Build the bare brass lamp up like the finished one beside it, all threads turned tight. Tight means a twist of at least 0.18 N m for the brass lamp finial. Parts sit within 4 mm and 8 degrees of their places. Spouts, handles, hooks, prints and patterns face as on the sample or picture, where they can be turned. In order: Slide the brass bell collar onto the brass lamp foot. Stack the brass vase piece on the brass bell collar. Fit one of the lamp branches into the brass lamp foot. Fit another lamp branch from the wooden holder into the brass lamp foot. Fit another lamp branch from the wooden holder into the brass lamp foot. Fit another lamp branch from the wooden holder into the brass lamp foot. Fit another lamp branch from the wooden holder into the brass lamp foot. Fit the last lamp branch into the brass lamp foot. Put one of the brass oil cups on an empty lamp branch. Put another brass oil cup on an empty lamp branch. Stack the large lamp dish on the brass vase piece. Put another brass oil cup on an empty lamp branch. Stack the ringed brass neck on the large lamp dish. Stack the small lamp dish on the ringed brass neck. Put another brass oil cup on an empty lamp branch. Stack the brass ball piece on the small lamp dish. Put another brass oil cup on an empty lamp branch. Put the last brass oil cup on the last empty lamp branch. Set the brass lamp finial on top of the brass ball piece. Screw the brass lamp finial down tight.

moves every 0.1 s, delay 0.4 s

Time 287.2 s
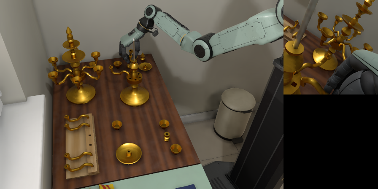C542 R486707552500600494402499478005t519543648i528568650m505567649r484563646e570655501

Rt503513495i498490497m500496499
Rt503513494i498490496r500496498
Rt504514494i499489495m501495498
Ri499488495
R500498500
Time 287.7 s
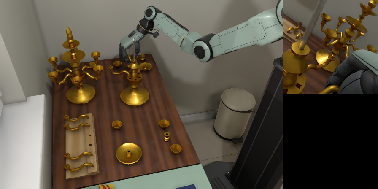C542 R487708549501600493403500477000t518553645i528563649m505563648r484563646e570655500

R500498501
hold
hold
hold
R501499500500504500500
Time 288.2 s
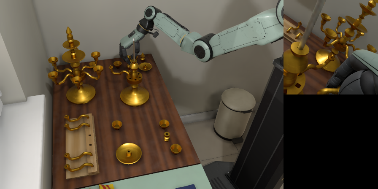C542 R487708550501600493403500477000t518553645i526563649m506562648r484560644e570655501

R501499502500508500500
R501500503500510500500
R501500504500511500500
R502500506500512500500
R502501508500513500500
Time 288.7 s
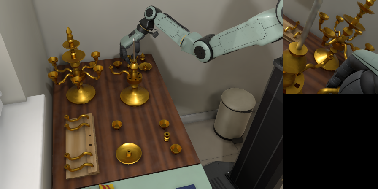C542 R487708551501600493401500483000t518553645i526563649m506562648r484560644e571657500

R502503510501514500500
R502502512501515500500
R503504514500516500500
R504507515500517500500
R504509515501518500500
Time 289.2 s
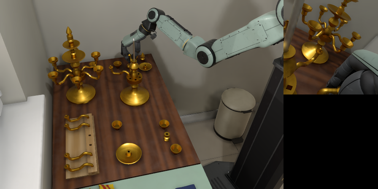C542 R487709555499600493400500507000t518553645i526563649m506562648r484560644e574661496

R503510515501519500500
R503512513501518500500
R503513511501518500500
R502513509500517500500
R501513507500516500500
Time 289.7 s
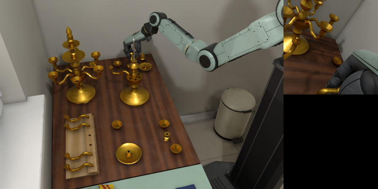C542 R489713563497600493408500540000t518553645i526563649m506562648r484560644e576663494

R501513506501515500500
R501513504501513500500
R501511503501512500500
R501510502501511500500
R501509501500510500500
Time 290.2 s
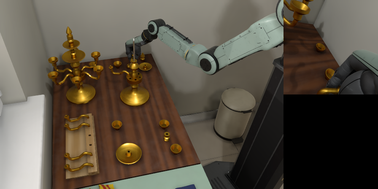C542 R490721568495600494426500567000t518553645i526563649m506562648r484560644e576665491

R500508501500508500500
R500507500500505500500
R502507499
R507505495
R513503492501500500500
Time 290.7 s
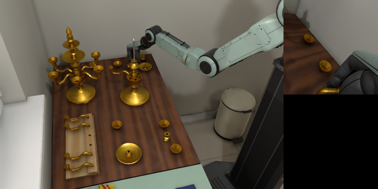C542 R490727570494600496441500581000t518553645i526563649m506562648r484560644e575666489

R517504489
R516505488
R515507489t504512496i500489496
R514509490t504511496i500490496m500497499
R514510491t503504499i500494498m500499500r500501501
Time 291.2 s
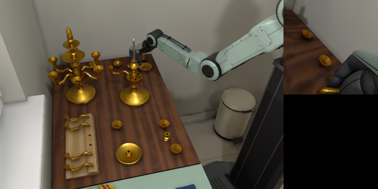C542 R495730567494600497442499582000t518553645i526563649m506562648r484560644e579670485

R513510491t503502500i500495499
R512511491t503505499i500494498
R512513492t503509497i500492497m500497499r500499500
R507508496t504512495i499491496m500496498
Rt504513495i499490496r500498499
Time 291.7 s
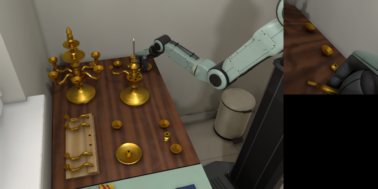C542 R503734561494600497442499582000t518552646i527563649m506562649r484560645e587676478

Rt503505499i499494498m500499500r500499500
R501502499t503503499i500495498
R504507497t503504499i500494498
R506511496m500498499
R506512496
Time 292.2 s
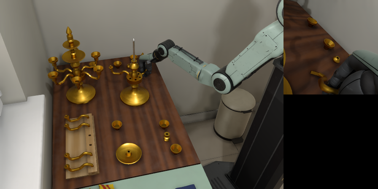C542 R506738559494600496442499582000t518552646i527563650m505562649r484559644e589677476

R506511496
R505509497
R503506498
R501503499
hold
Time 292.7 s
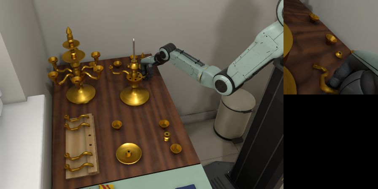C542 R509743557494600496442499582000t518551647i527562650m505562649r484559645e591678474

hold
hold
hold
hold
R500499499
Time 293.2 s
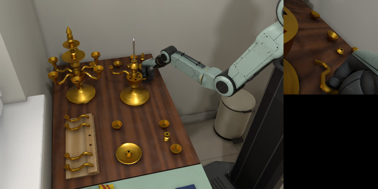C542 R510745557494600496442499582000t518551647i527562650m505562649r484559645e592679474

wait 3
Rt501502499i500498499m500499499
Rt500499500i500501500m500501500
Rr500501500
Rt500499500i500501500m500501500
Rt500499500i500501500m500501500r500502500
